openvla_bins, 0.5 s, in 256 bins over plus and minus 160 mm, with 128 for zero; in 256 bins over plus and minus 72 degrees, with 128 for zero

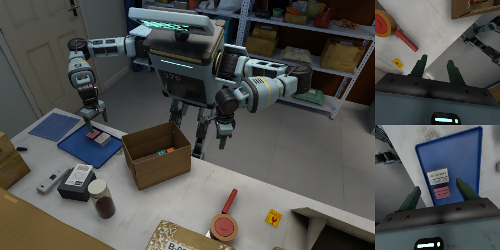R -457 1 1240, 4 77 63, -50 57 -66, 88. L 137 68 1001, -2 74 67, -10 -67 74, 50. Base. Camera 1729, 2 -74 -67

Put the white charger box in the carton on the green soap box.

124 164 163 128 128 128 211 128 128 128 128 128 128 116 128 128 128
